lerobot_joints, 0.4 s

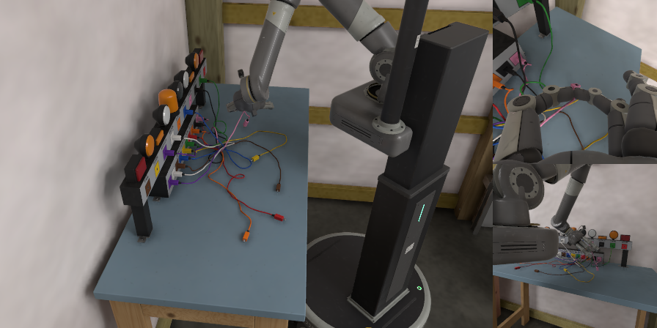R joints -16 47 43 125 111 -92 83, 496 236 992, 66 -39 -64, -39 -91 15, 0, tips 0 -14 158, 30 95 176, 0 6 160, -30 95 176. Torso joints 859. Base. Camera -620 1118 1778, 63 -50 -60, -62 -78 0
{"j1.pos": -15.7, "j2.pos": 47.4, "j3.pos": 42.7, "j4.pos": 124.8, "j5.pos": 111.5, "j6.pos": -92.4, "j7.pos": 83.4, "grip.pos": 0, "thumb_x.pos": 0.0, "thumb_y.pos": -13.6, "thumb_z.pos": 157.8, "index_x.pos": 30.3, "index_y.pos": 94.6, "index_z.pos": 176.1, "middle_x.pos": 0.0, "middle_y.pos": 6.3, "middle_z.pos": 160.3, "ring_x.pos": -30.3, "ring_y.pos": 94.9, "ring_z.pos": 175.9, "t1.pos": 859.0, "forward.pos": 0.0, "left.pos": 0.0, "turn_left.pos": 0.0}

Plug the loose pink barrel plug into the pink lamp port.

{"j1.pos": -21.3, "j2.pos": 51.9, "j3.pos": 36.3, "j4.pos": 111.3, "j5.pos": 133.4, "j6.pos": -98.7, "j7.pos": 91.1, "grip.pos": 0, "thumb_x.pos": 0.0, "thumb_y.pos": -8.7, "thumb_z.pos": 155.6, "index_x.pos": 30.3, "index_y.pos": 94.5, "index_z.pos": 176.2, "middle_x.pos": 0.0, "middle_y.pos": -3.9, "middle_z.pos": 154.4, "ring_x.pos": -30.3, "ring_y.pos": 95.6, "ring_z.pos": 175.8, "t1.pos": 859.2, "forward.pos": 0.0, "left.pos": 0.0, "turn_left.pos": 0.0}
